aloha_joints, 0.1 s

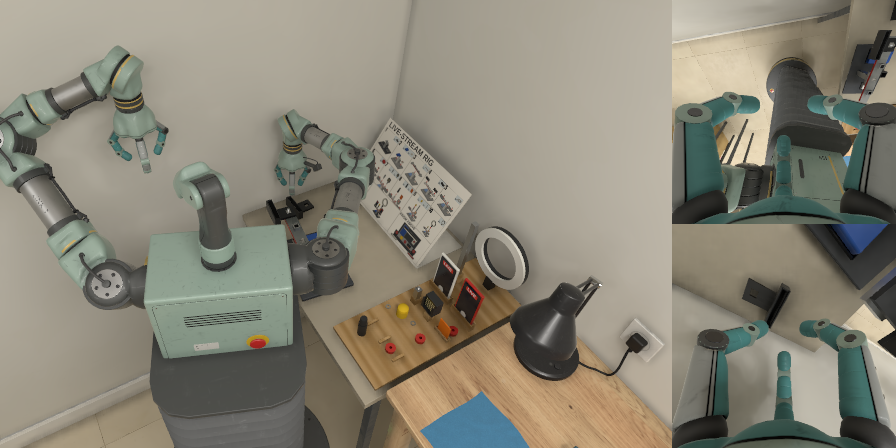R joints 86 26 -93 64 -122 101 73, 619 -204 137, -1 1 -100, -39 92 1, 42, tips 0 -29 146, 25 15 146, -25 15 147. L joints 125 38 -79 107 -108 143 -23, 364 170 490, -1 0 -100, 69 -72 -1, 59, tips 0 38 139, 32 -19 139, -32 -19 139. Torso joints 407. Base. Camera -661 -75 1340, 67 -15 -73, -16 -99 6
[2.183, 0.655, -1.375, 1.863, -1.878, 2.498, -0.405, 0.42, 0.000, 0.038, 0.139, 0.032, -0.019, 0.139, -0.032, -0.019, 0.139, 1.496, 0.462, -1.616, 1.120, -2.135, 1.771, 1.279, 0.29, 0.000, -0.029, 0.146, 0.025, 0.015, 0.146, -0.025, 0.015, 0.147, 0.407, 0.000, 0.000, 0.000]

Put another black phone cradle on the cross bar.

[2.183, 0.655, -1.375, 1.863, -1.878, 2.498, -0.405, 0.42, 0.000, 0.038, 0.140, 0.033, -0.019, 0.139, -0.032, -0.019, 0.139, 1.410, 0.432, -1.612, 1.038, -2.151, 1.675, 1.263, 0.30, 0.000, -0.029, 0.146, 0.025, 0.015, 0.146, -0.025, 0.015, 0.147, 0.407, 0.000, 0.000, 0.000]
